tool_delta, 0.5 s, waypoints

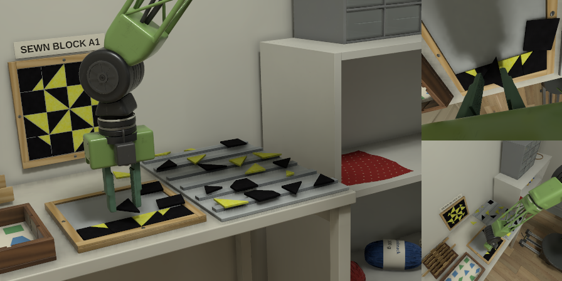R -173 402 1041, -1 100 2, 92 0 40, 34. Base. Camera 442, -1 27 96, 100 5 0

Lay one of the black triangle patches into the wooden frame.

R510467500500499458495 B500500500
